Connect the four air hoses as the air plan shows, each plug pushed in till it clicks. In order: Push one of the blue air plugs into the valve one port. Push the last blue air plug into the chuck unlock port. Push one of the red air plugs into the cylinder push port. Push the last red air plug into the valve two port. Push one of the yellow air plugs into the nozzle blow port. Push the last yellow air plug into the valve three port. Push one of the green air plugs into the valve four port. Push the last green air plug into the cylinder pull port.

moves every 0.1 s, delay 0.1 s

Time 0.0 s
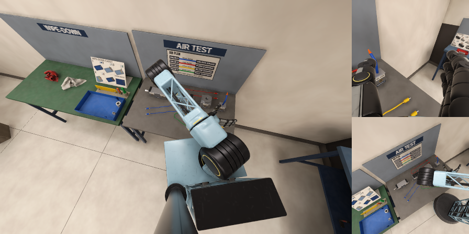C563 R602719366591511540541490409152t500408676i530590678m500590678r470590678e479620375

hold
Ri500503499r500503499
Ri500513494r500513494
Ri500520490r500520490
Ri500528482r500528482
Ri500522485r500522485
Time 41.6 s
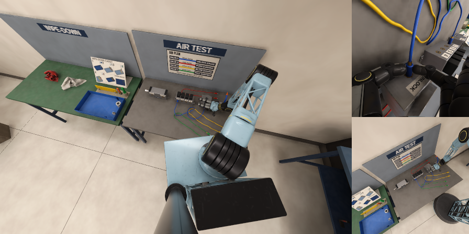C563 R578784423434566536434426513011t500480657i530623658m500514659r470623659e618625374

R503482494t500491500i500503497m500512500r500501499
R506470491t500488502i500505495m500512501
R505462488t500492501i500504496m500508501r500501499e508460492
R500453489501500499500t500498500
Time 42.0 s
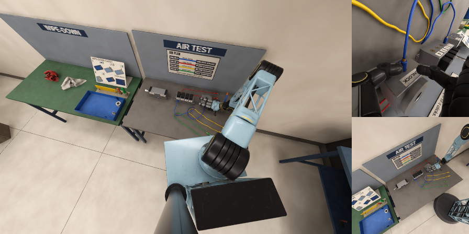C563 R579775420434566537434426513030t500471658i530623658m500524660r470623659e619618373

R492448492503501498500t500502500i500503497r500502498
R480448498504502496500t500503500
R472452503505503494500r500503497
R463457509506503494500
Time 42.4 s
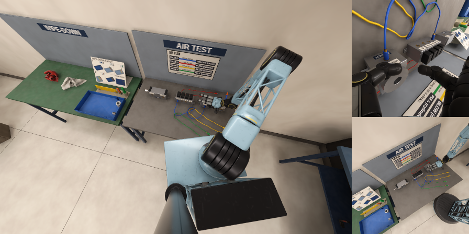C563 R574755418438567541430429511031t500471658i530623658m500526660r470622659e621598369

R460461513506503493500
R458466519505502492500
R458469525503502491500
R460474533499501491500
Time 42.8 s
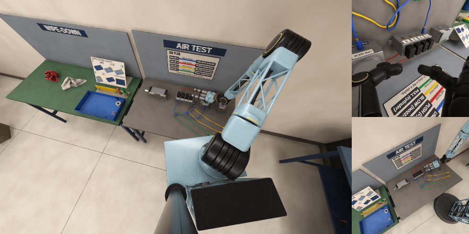C563 R559740424447570548424436509031t500472658i530623658m500526660r470622659e613581369

R462477539496501491500
R467481544493500490500e457477510
R470486544491500490500e476489505
R479491536492500492500e501501500
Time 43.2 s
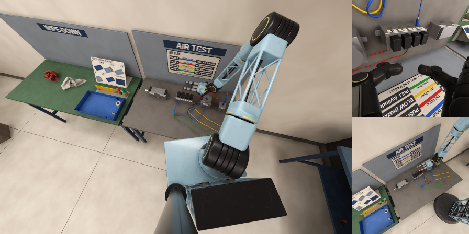C563 R545732439457579543416447513031t500472658i530623658m500526660r470622659e595569374

R487497524494500495500e523515497
R494498517495500496500e545527491
R494498517496500497500e549535490
R495496519496500497500e539534492
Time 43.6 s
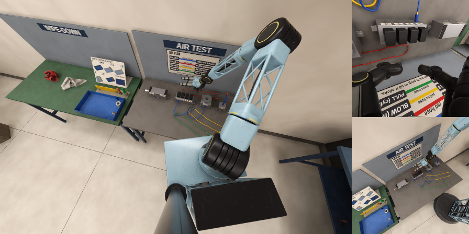C563 R539730449464586536412456518031t500472658i530623658m500526660r470622659e601574373

R493497519496500497500e520528499
R487498529493499495500e497525511
R481500543489499492500e475528524
R476503550487499492500e461534532
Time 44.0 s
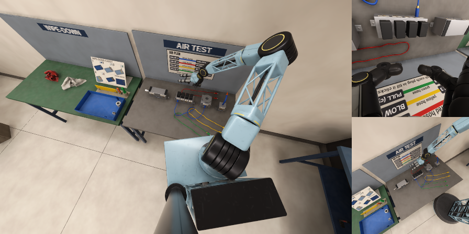C563 R535729459469591528409463520031t500472658i530623658m500526660r470622659e610586373

R476507548487499491500e454538533
R477511543489499492500
R479516539491499492500
R480523534493499492500
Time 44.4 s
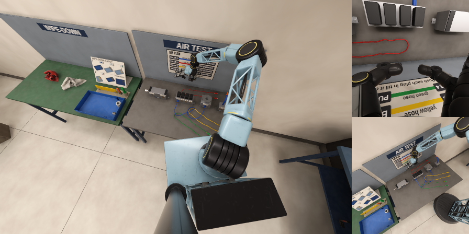C563 R527732477479597511406477524031t500472658i530623658m500526660r470622659e594601385

R482528527496500493500
R485529519498500495500
R490525513499500496500
R493519509500500497500
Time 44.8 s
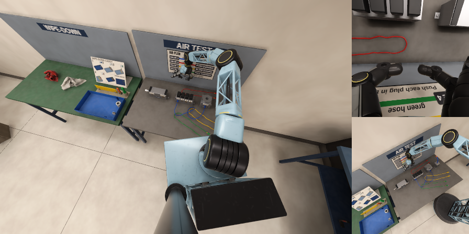C563 R521743487486599503404486524031t500472658i530623658m500526660r470622659e575618392

R496510505
R499503502
hold
hold
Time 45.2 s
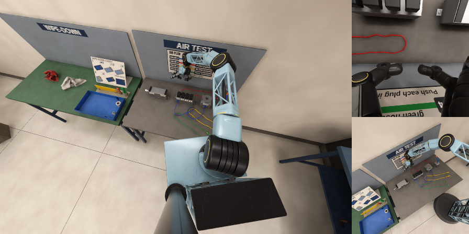C563 R519747489488599503404488525031t500472658i530623658m500526660r470622659e569623394

hold
R500503500
R500509500e501511500
R500518500e501520500
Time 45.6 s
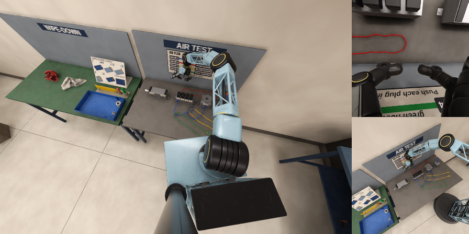C563 R519748489488599503404488525031t500472658i530623658m500526660r470622659e569623394

R500526500e500525500
R500527500e498525501
R500526499e499526501
R500524500e501525500
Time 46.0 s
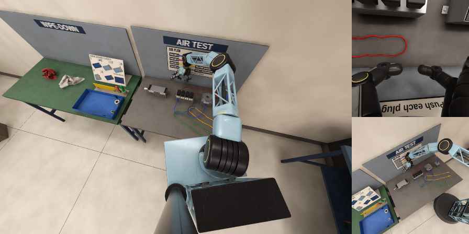C563 R519749489488599503404488525031t500472658i530623658m500526660r470622659e569623394

R500523500e501524500
R500523500e500523500
R500519500e500521501
R500513500e501514500
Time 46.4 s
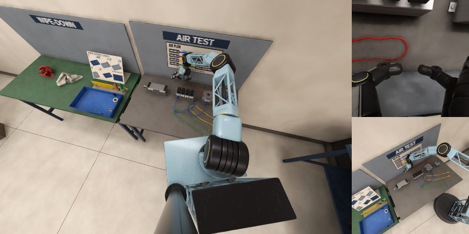C563 R519749489488599503404488525031t500472658i530623658m500526660r470622659e569624394

Re501506500
hold
Re499501501
hold
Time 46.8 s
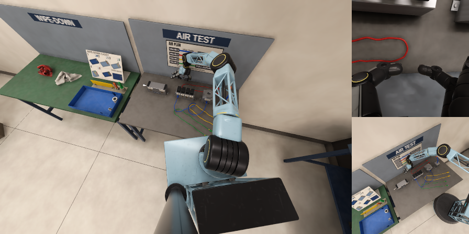C563 R519748489488599503404488525031t500472658i530623658m500526660r470622659e569624394

R500500500
hold
R501503499500503500500
R501509500500507500500
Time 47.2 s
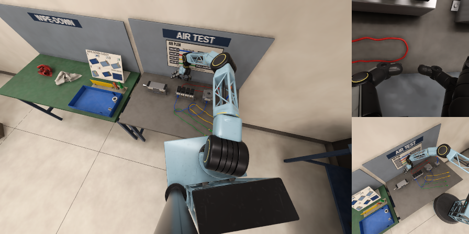C563 R519747489488599503404488525031t500472658i530623658m500526660r470622659e569624394

R500514499500510500500
R500516499500512500500
R500518499500512500500
R501521500500511500500
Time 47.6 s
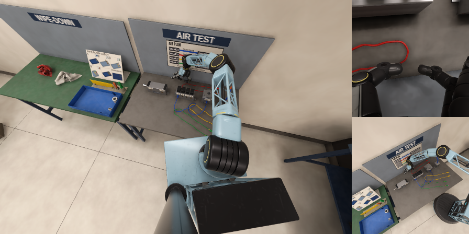C563 R519753488489599505409488539031t500472658i530623658m500526660r470622659e568626394

R500524500500509500500
R500525499500507500500
R501523499
R501520500501502500500
